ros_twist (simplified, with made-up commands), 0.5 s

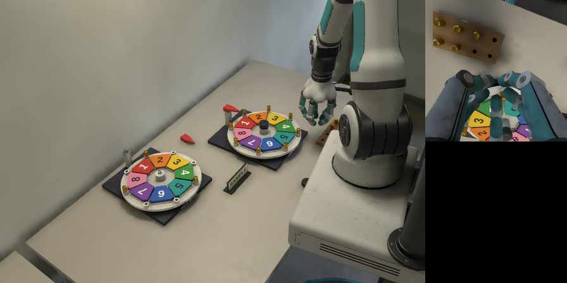R 258 -345 109, 1 1 -100, 72 70 1, 21, tips 0 -19 147, 18 -6 147, 11 15 147, -11 15 147, -17 -6 147. Base. Camera 13 726 912, 40 -67 -63, -89 -46 -7

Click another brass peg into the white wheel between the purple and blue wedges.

twist: {linear: {x: -0.120, y: -0.084, z: -0.095}, angular: {x: -0.01, y: -0.01, z: 0.04}}
gripper: {position: 0.021}
thumb: {thumb_x: 0.000, thumb_y: 0.000, thumb_z: 0.000}
index: {index_x: 0.000, index_y: 0.000, index_z: 0.000}
middle: {middle_x: 0.000, middle_y: 0.000, middle_z: 0.000}
ring: {ring_x: 0.000, ring_y: 0.000, ring_z: 0.000}
little: {little_x: 0.000, little_y: 0.000, little_z: 0.000}
cmd_vel: {linear: {x: 0.000, y: 0.000}, angular: {z: 0.000}}
